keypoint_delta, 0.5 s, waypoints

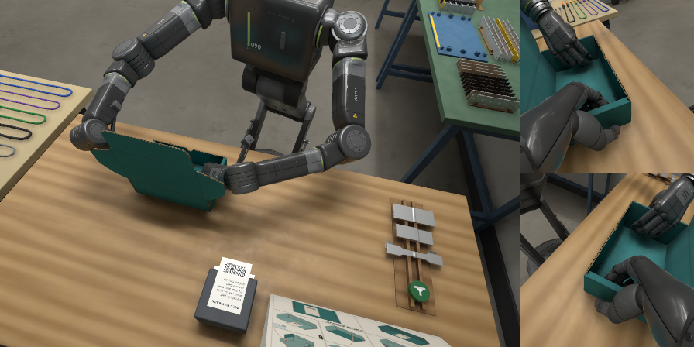R -310 735 557, -5 92 38, 98 12 -17, 18, tips 19 30 124, 21 63 124, 4 63 124, -13 63 122, -27 67 109. L -86 734 498, 12 91 40, 97 -1 -26, 18, tips 20 -30 123, 21 -63 125, 4 -63 124, -13 -65 121, -27 -66 109. Base. Camera 762, 4 82 57, 100 -5 0

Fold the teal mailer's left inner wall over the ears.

R500497500490499502509501498t496494501i500505501m500506501r500506500l500505500 L501499500509499500492499504t496505501i500495501m500494501r500496500l500495500 B500500500
